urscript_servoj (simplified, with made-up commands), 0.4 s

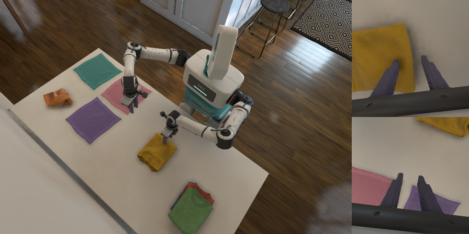R joints 108 41 -88 89 -76 104 -55, 486 -225 1003, 0 0 -100, 97 24 0, 34. L joints 105 14 -109 102 -86 72 0, 432 17 837, 14 1 -99, -99 -7 -14, 52. Torso joints 281. Base. Camera 860 332 2128, -40 -26 -88, -67 73 9
right: servoj([1.8915, 0.7231, -1.5377, 1.5456, -1.3258, 1.8209, -0.9578])
right: rq_move(186)
left: servoj([1.8403, 0.2438, -1.9024, 1.7830, -1.5045, 1.2640, 0.0083])
left: rq_move(151)
set_torso([0.281])
set_base([0.000, 0.000, 0.0000])

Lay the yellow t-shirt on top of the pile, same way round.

left: servoj([1.8300, 0.2377, -1.9145, 1.7727, -1.5290, 1.2525, 0.0117])
